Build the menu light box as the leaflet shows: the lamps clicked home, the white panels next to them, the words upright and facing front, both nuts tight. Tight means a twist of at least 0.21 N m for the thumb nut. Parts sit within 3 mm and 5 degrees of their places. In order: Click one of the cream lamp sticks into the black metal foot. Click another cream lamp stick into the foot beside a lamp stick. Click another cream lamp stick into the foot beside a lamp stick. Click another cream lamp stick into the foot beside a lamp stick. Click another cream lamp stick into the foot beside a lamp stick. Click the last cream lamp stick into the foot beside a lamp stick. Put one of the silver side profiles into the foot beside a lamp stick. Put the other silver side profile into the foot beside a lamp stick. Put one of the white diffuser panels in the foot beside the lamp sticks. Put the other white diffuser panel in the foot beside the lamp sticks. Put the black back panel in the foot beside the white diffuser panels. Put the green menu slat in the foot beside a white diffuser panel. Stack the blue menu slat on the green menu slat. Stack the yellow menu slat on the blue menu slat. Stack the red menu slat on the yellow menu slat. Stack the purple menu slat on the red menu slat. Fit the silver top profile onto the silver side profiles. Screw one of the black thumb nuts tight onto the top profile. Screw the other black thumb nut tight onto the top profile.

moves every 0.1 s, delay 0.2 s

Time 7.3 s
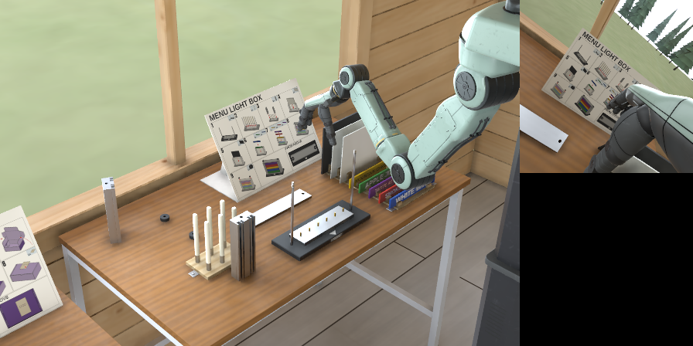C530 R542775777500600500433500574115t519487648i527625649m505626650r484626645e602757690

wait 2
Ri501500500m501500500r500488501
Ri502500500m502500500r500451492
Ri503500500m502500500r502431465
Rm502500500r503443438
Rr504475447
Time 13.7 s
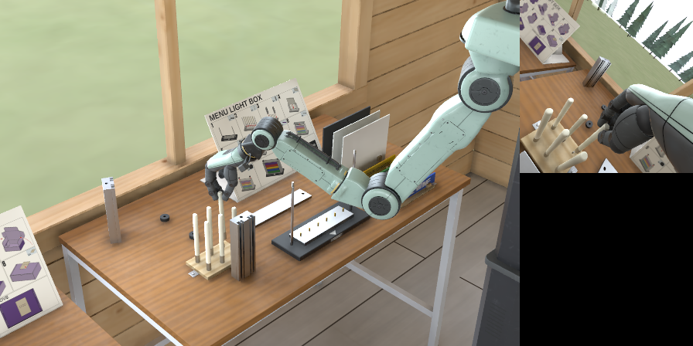C530 R468778695495600503410494544000t519546648i531570650m508560649r487551568e575757659

R488495502500490501500t502509497i498492497
R491498501500493500500t503510497i498491497m500499500
R495499500500496500500t503508497m500500501
Rt503506498i498492497m500501501
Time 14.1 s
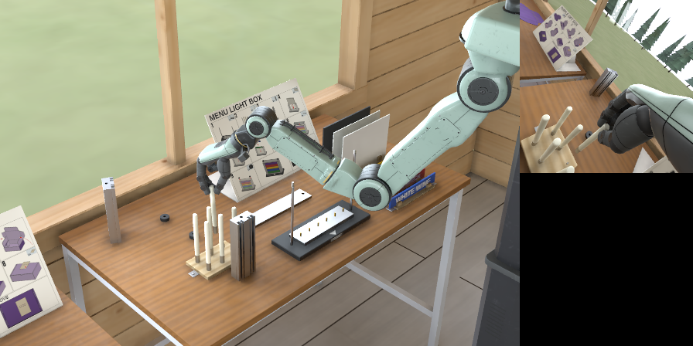C530 R463776696494600502405494530000t519546648i531570650m508560649r487552568e571753663

hold
hold
B498500497
B490500487
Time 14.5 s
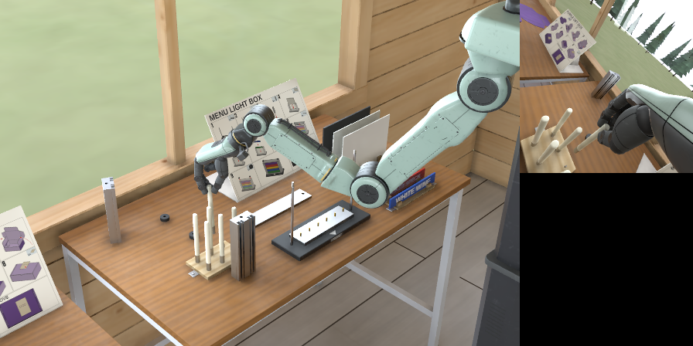C530 R462775696494600502404494528000t519545648i531569650m508560649r487552568e571753663

R501500499 B480500472
R503498499 B471501459
R504497499 B465502450
R503498500 B461502446
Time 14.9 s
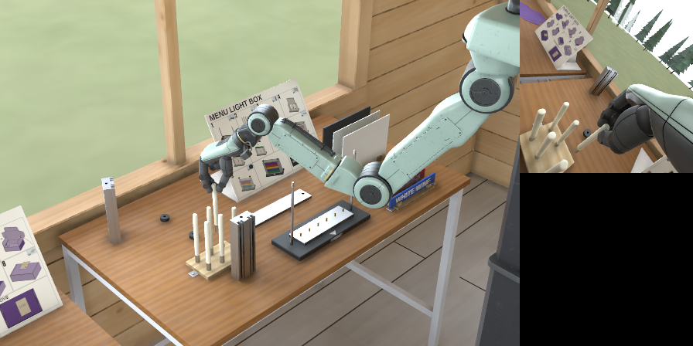C530 R470776702494600502406494533000t520545648i531569650m508560649r487552568e579753662

B460502447
B463502450
B468501457
B476501468
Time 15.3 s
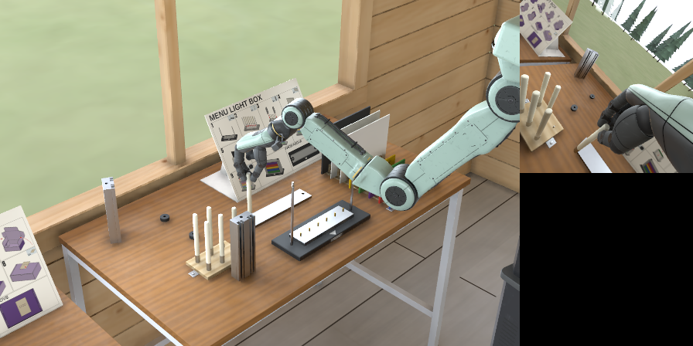C530 R496775715494600503413493548000t520545648i531569650m508560649r487552568e596753659

B486500481
B498500491
R497502501 B511500488
B526500475
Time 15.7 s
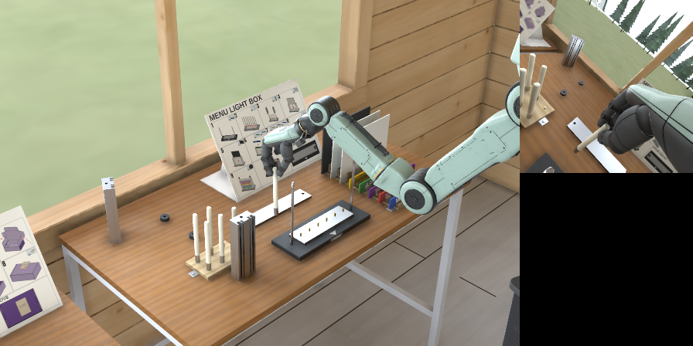C530 R510775720494600504417493556000t520545648i531569650m508560649r487552568e603753656

R499502504 B538499461
R501502506 B545498452
B546498451
B543498457
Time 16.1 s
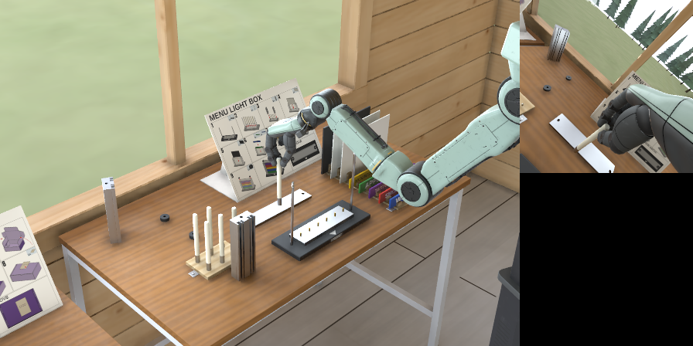C530 R515775744495600504422493563000t520545648i531569650m508560649r487552568e603753676

B533499466
B520500480
R500498495
R499497495
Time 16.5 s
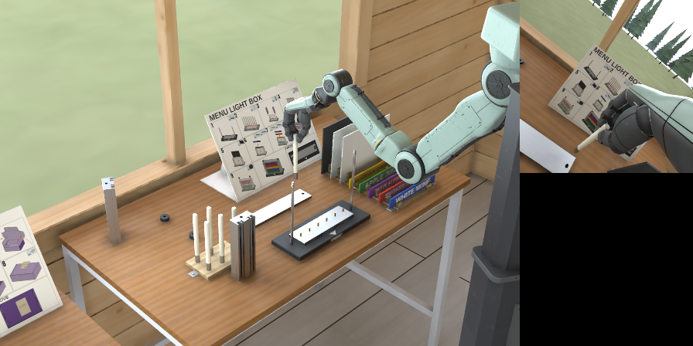C530 R528776777495600504430494571000t520545648i531569650m508560649r487552568e606753695

hold
hold
hold
hold
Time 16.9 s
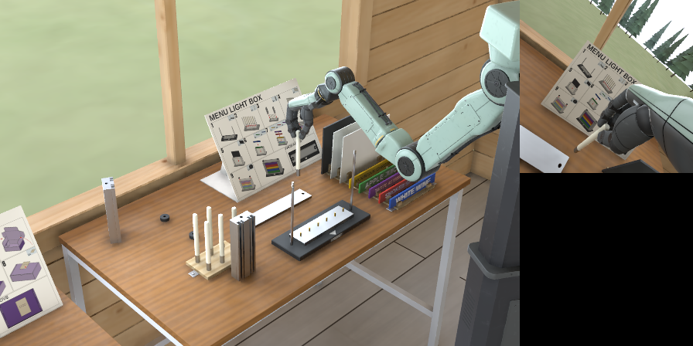C530 R528775777495600505431493572000t520545648i531569650m508560649r487552568e606753695

hold
hold
R504495494500497500500
R508492489500494500500
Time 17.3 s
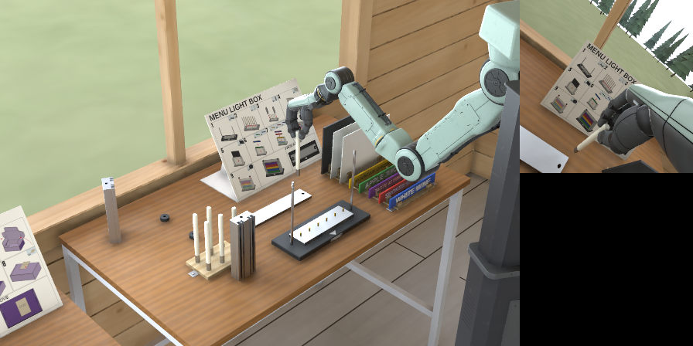C530 R528775777495600504431494572000t520545648i531569650m508560649r487552568e606753695

R514488481500490500500t504508498m500502501
R518483472500486500500t504509498i498491497
R520483463500484501500t504510497m500501500
R521485457499482501500i497490496
